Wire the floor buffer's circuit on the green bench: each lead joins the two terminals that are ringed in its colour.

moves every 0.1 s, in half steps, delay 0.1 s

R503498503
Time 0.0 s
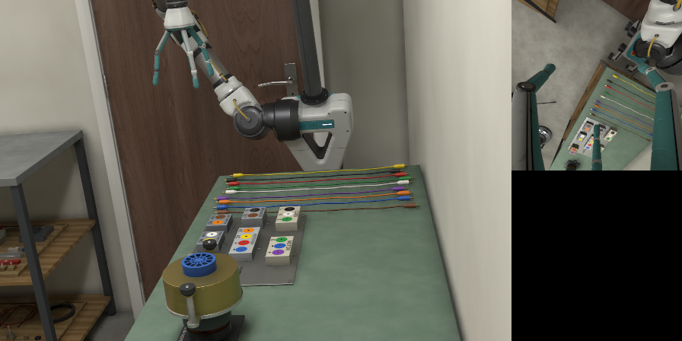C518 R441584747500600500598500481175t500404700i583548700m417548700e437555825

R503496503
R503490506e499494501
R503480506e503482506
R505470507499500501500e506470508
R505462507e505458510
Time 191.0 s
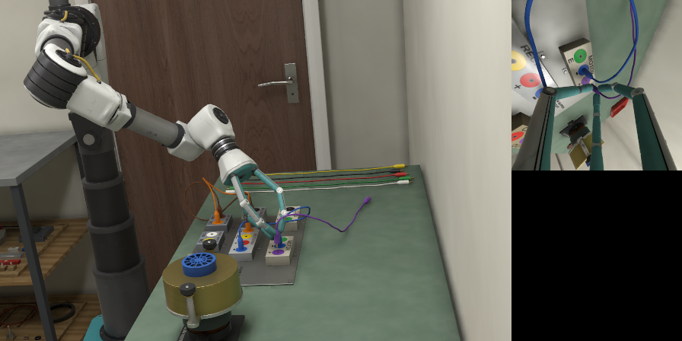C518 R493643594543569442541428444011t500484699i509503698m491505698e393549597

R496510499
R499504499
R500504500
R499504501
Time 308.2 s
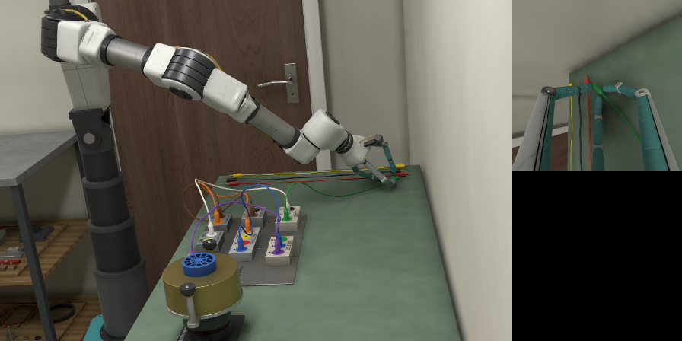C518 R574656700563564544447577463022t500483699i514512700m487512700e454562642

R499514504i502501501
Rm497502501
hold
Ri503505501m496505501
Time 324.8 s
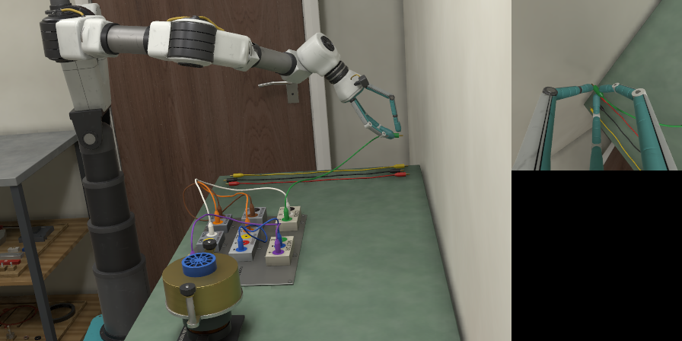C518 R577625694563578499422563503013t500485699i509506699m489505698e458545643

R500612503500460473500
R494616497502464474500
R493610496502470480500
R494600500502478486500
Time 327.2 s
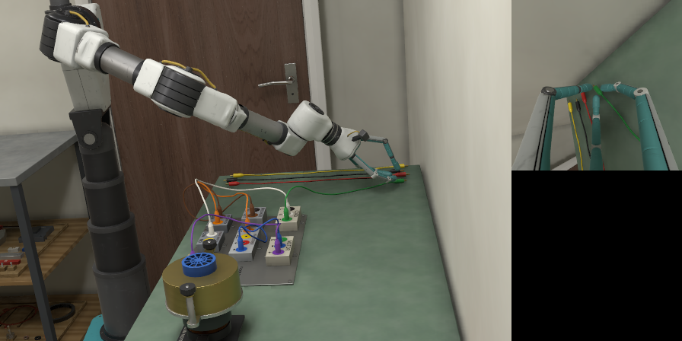C518 R574651692574564520438577483019t500483699i513508699m486507699e447570636

hold
Ri501500500
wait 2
R512514516500498500500
R522530529
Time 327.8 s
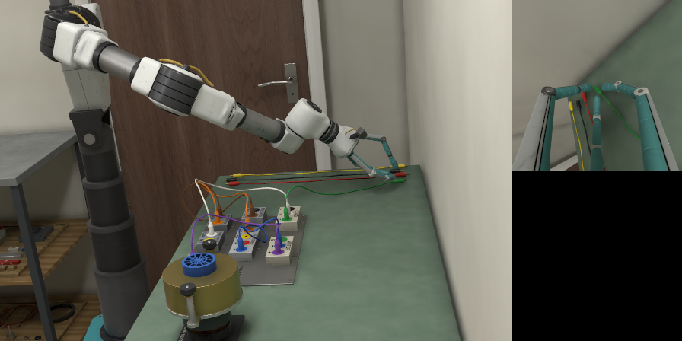C518 R573650691574564520438577483021t500483699i515509699m486508699e446568634

R523544532
R515542522500498500500
R503530511
hold
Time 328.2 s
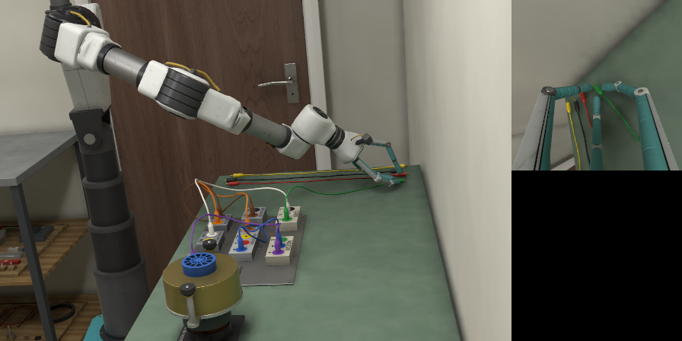C518 R577656696573564521438576482021t500483699i515509699m486508699e449573640

hold
Ri501503501m499503501
Ri501504501m498504501
Ri501505501m498505501
Rt500502500i484494495m516494495
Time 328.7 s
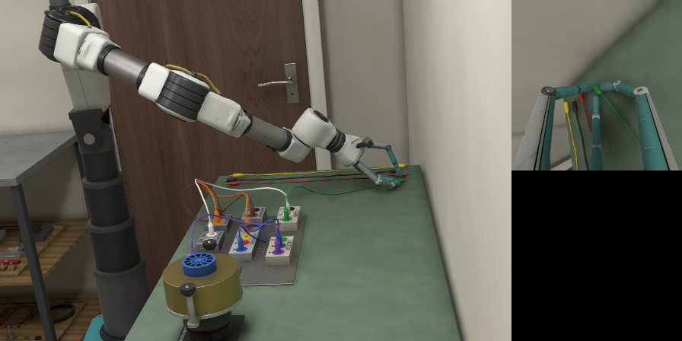C518 R577657696574564522439577482019t500483699i514506699m487506699e449574641

hold
Ri488495496m512495496
Ri489500497m510500497
hold
Rm510501497
hold
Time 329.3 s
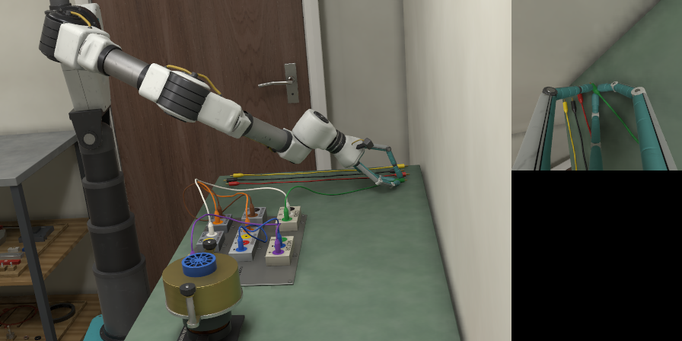C518 R577658696573564522438577482011t500485700i510502698m491502697e449574642

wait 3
R499490501
R499482501
R499472501
R497466503
R499466504
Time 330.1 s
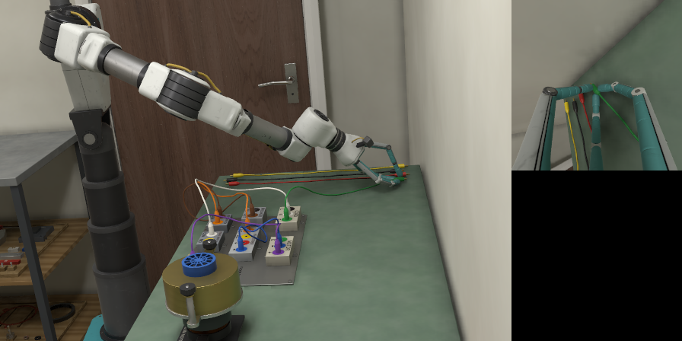C518 R577657696573564521438576482011t500485699i510503698m491503697e449573641

R499470501
R499480501
hold
hold
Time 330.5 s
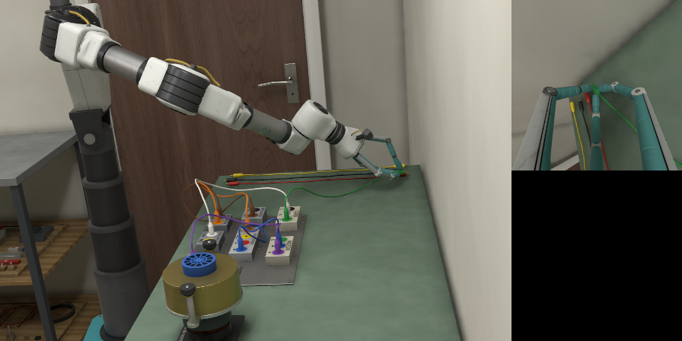C518 R577652696574564522438577482011t500485699i510503698m491504698e450569639

hold
R494474500
R491448498500504500500
R490412493499516504500
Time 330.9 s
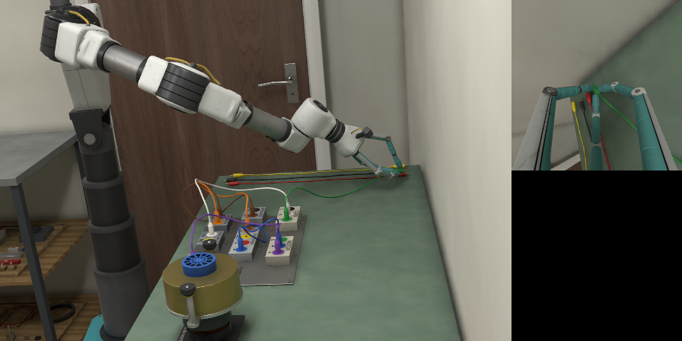C518 R577650696574564521438577482011t500485699i510503698m491504698e450569639

R486390492498530511500
R481376488498542520500
R474380484498552526500
R462392473500556530500
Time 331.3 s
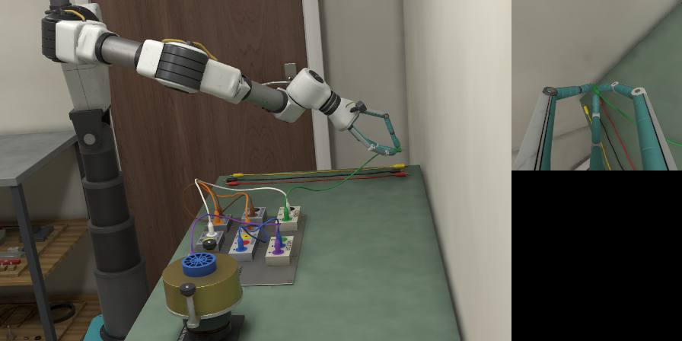C518 R575633693572569509431572493011t500485699i510503698m491504698e451557636

R452412461501560534500
R443434450506562535500
R438454440508564535500
R437472436511566535500
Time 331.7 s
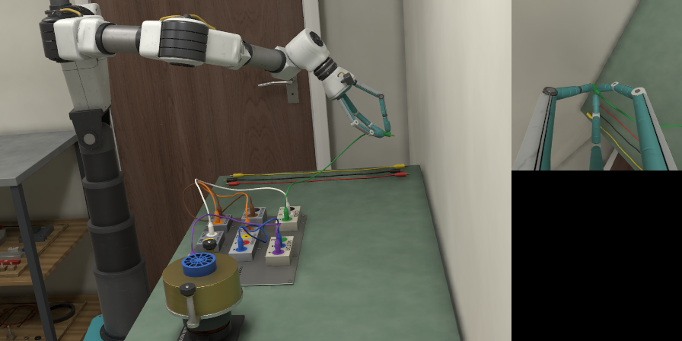C518 R566620684557581488421558520011t500485699i510503698m491504698e454543637

R436484433513566533500
R439490433517566532500
R439492433520566529500
R441494432524568527500
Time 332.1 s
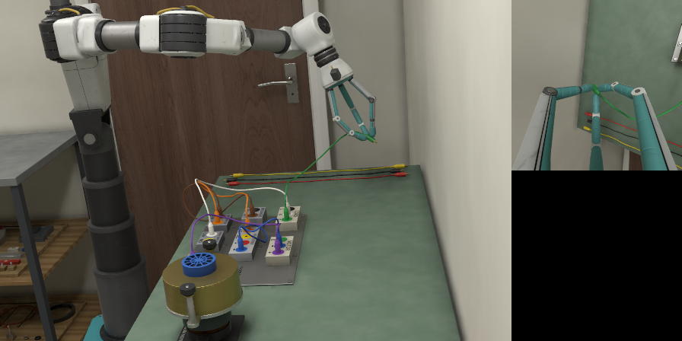C518 R555618672534591478426540554011t500485699i510503698m491504698e454539637

R441494432526568524500
R441496432528566523500e479498473
R439496430531566520500e472494463
R439494430533566517500e463498455
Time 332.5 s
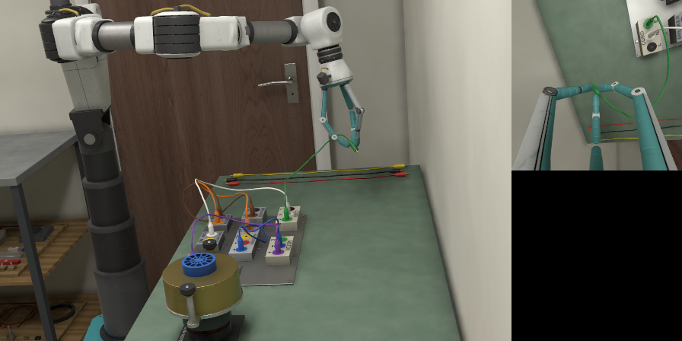C518 R544618660513598484449520583011t500485699i510503698m491504698e451538633

R438494429534568513500
R436496428536566508500
R433496425536566506500
R430496425537566501500
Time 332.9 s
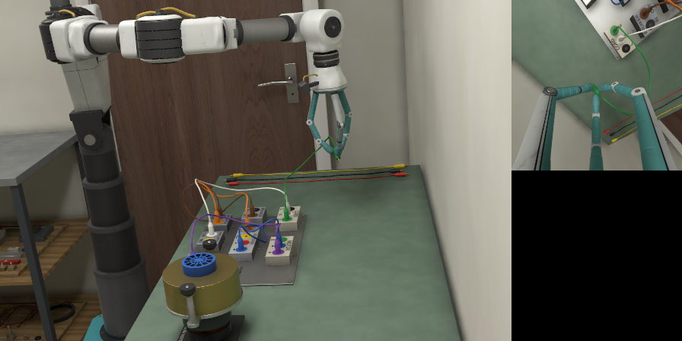C518 R533618649503600502484499599011t500485699i510503698m491504698e443538624

R429498426537564499500
R428498425535564494500
R425498425535562492500e375508426
R420498424535562489500e361504429
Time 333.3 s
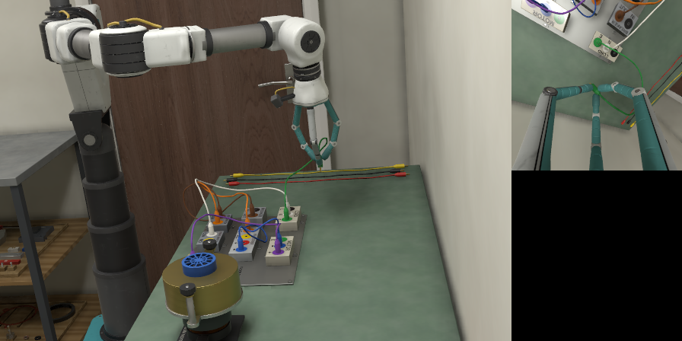C518 R522618637508597521521478595011t500485699i510503698m491504698e427541610

R419498423533562484500
R415500421530560482500
R413502420529558480500
R412512419526554478500
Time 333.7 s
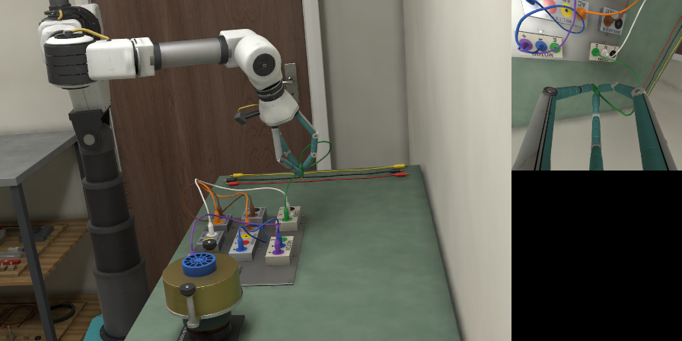C518 R510618624527591533549458576011t500485699i510503698m491504698e402541599

R410530420523550478500
R422560431519540479500
R437588445516528482500
R460602466509516487500
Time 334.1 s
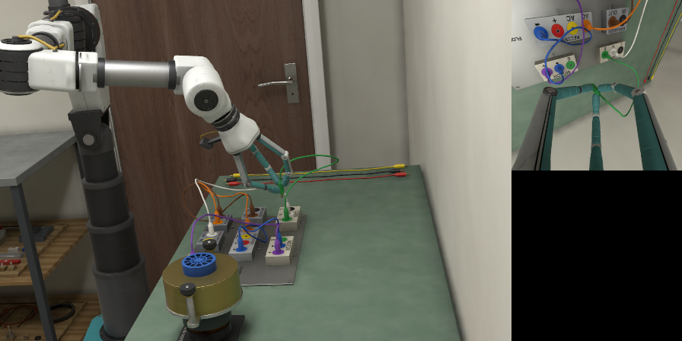C518 R498624611547581534561442554011t500485699i510503698m491504698e376540595

R479600481
R493578496
R496556502
R497530503
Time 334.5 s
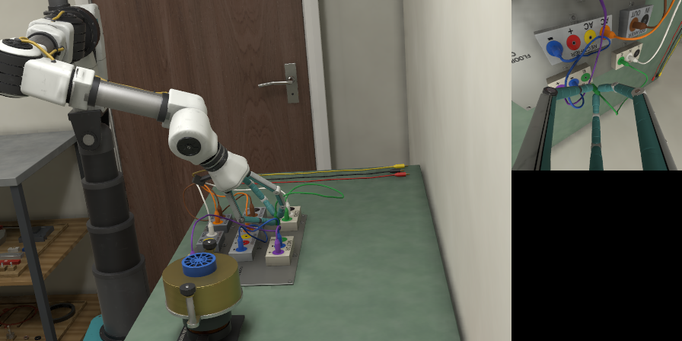C518 R495640608552578535561438549011t500485699i510503698m491504698e374541595

R497512503
hold
hold
hold
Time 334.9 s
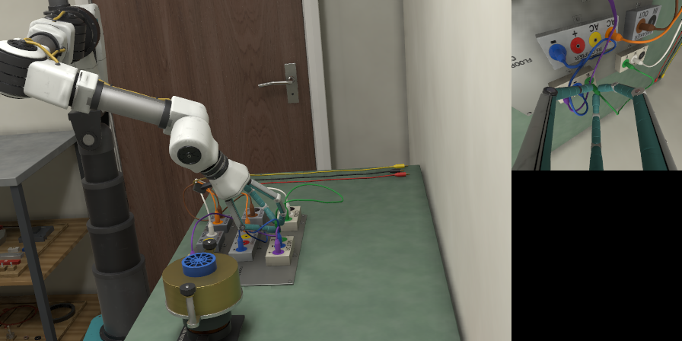C518 R495643607552578534561438549011t500485699i510503698m491504698e376541595

hold
hold
hold
hold
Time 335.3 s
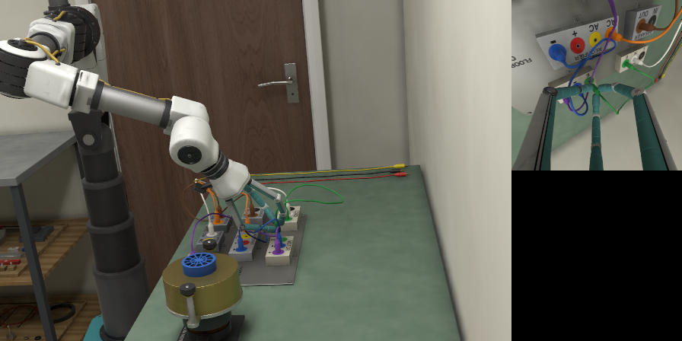C518 R495643607552578534561438549011t500485699i510503698m491504698e376541595

hold
R499494504
hold
hold
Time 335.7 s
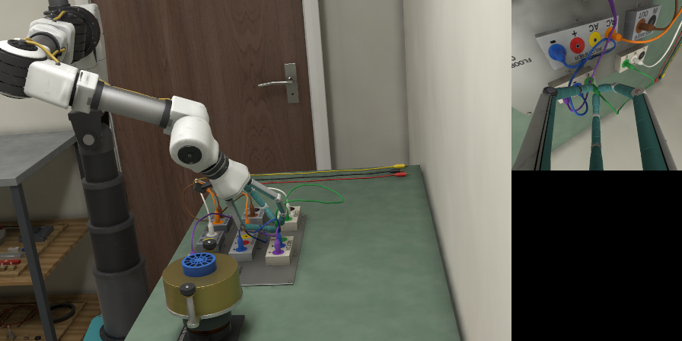C518 R495643608552578534561438549011t500485699i510503698m491504698e376541595

hold
R497476503
R497452503
R497420503
R496398504
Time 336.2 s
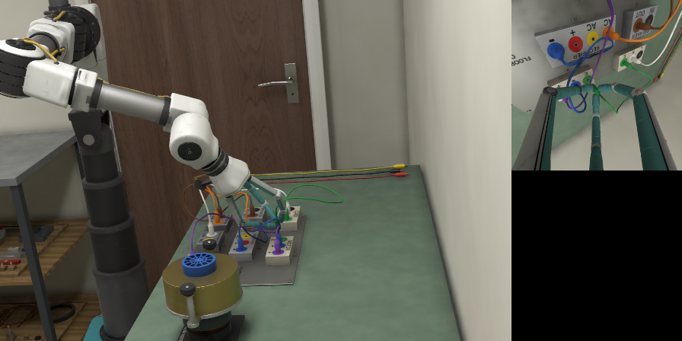C518 R495640607552578534561438549011t500485699i510503698m491504698e375541595

R496384502503500500500
R494392497e470496500
R487444488e479500499
R481506480e496504499
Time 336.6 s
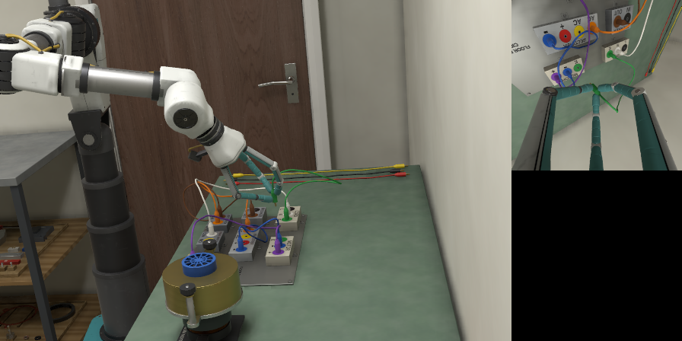C518 R494623607552578535561438548011t500485699i510503698m491504698e369539595

R482564481e514506499
R490594491501500499500e531510499
R500600506
R508588515
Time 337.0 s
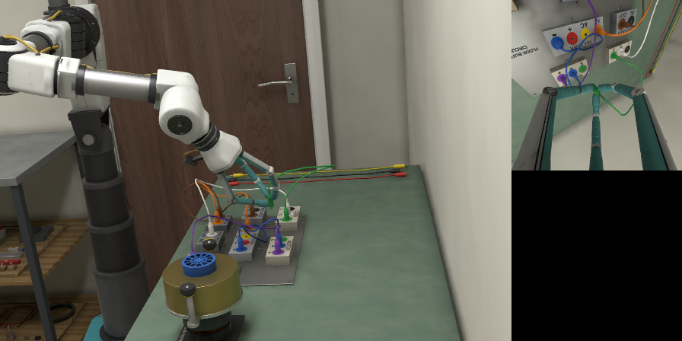C518 R492629604552578536561437548011t500485699i510503698m491504698e369540595

R511564524
R511540524
R506520517
R502506510
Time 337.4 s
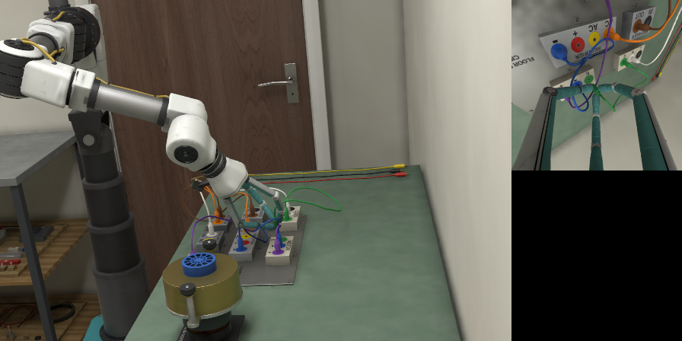C518 R494642607552577536561437548011t500485699i510503698m491504698e375541595

hold
hold
hold
hold
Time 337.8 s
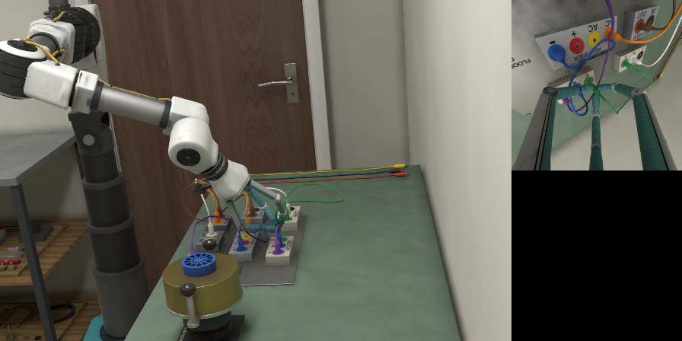C518 R495643608552577536561437548011t500485699i510503698m491504698e376542595

R499502504
R499506504501500499500
R502510504
R503508503
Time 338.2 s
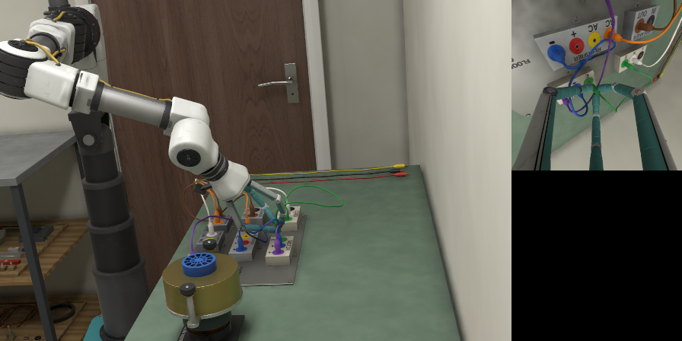C518 R495644608552577536561437548011t500485699i510503698m491504698e376542595

R502506504
R502504504
R499504504
R499504504
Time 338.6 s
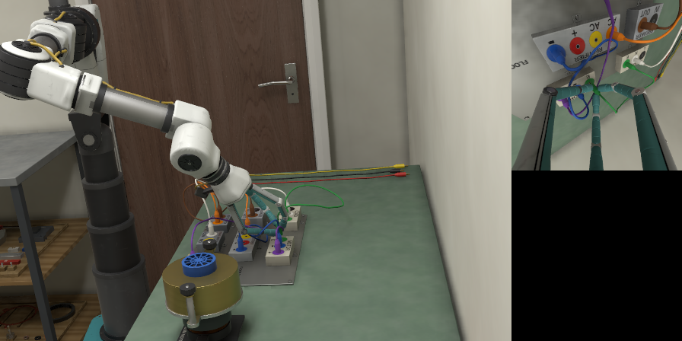C518 R495645608553577536561436547011t500485699i510503698m491504698e378542595

R497504503
R497504503
hold
hold
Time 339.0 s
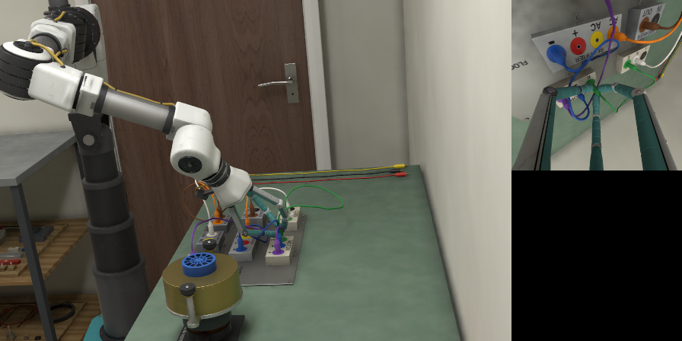C518 R496646608553577536560436547011t500485699i510504698m490504698e378543595

R496500504
hold
hold
hold
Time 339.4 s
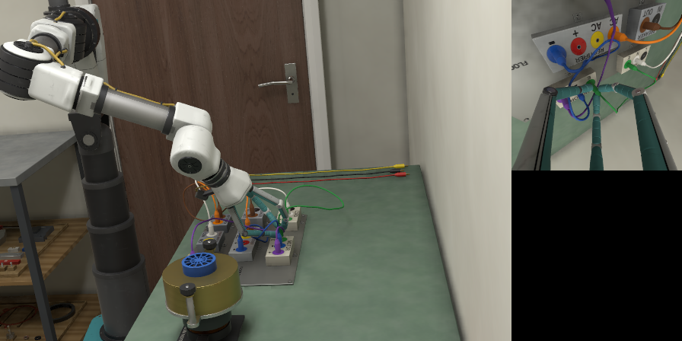C518 R495646608553577536560436547012t500485699i510504698m490505698e378543595

R499500504
R502500504500498500500
R501500501500490500500
R501500496500480500500
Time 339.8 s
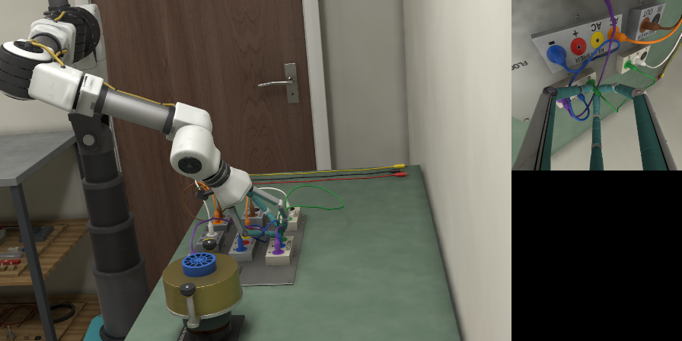C518 R496646608553577536560436548012t500485699i510505698m490505698e378543595

R498500493500472500500
R497500494500470500500
R493500502500488500500
R490500507499510501500
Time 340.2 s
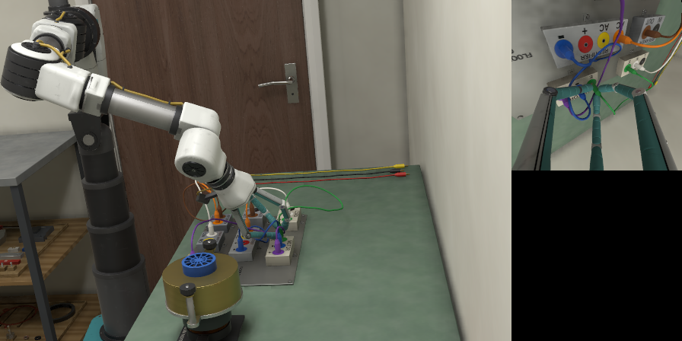C518 R496647607548577543553436555012t500485699i509505698m490505698e383544595

R489500515499532501500
R491502516499544501500
R495502514500548500500
R498502511500542500500
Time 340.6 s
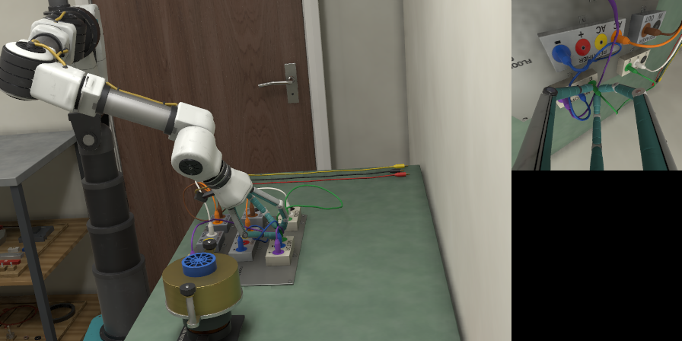C518 R495647608552577537560436549012t500485699i510505698m490506698e379543595

R499502504500516500500
R499504499500486500500
R501504496501462501500
R503504497503456500500
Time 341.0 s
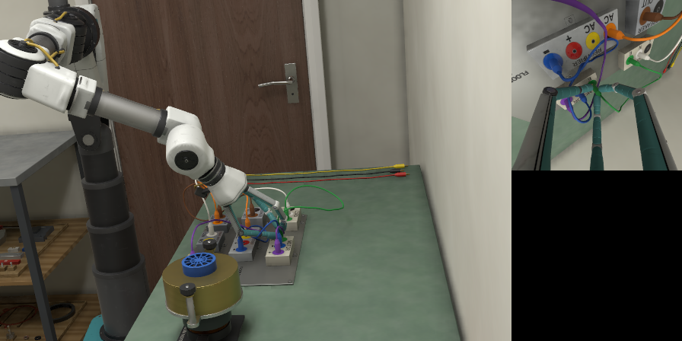C518 R495647607556577529566437541012t500485699i510505698m490506698e376542595

R503500503503474500500
R499500507501496499500
R495498509500510500500
R495496509
